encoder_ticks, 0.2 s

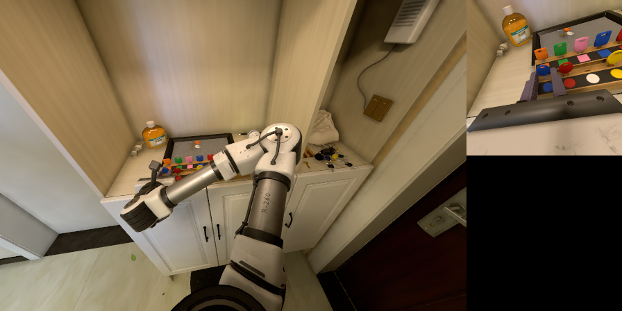R joints 39 109 -99 142 -152 94 114, 712 142 53, 94 -3 -34, -4 -100 -2, 25. Torso joints 690. Base. Head -12 38. Camera 254 -18 460, 77 -17 -61, -21 -98 0
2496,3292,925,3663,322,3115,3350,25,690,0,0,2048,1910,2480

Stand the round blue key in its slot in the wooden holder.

2493,3298,914,3663,320,3112,3361,0,688,0,0,2048,1909,2479
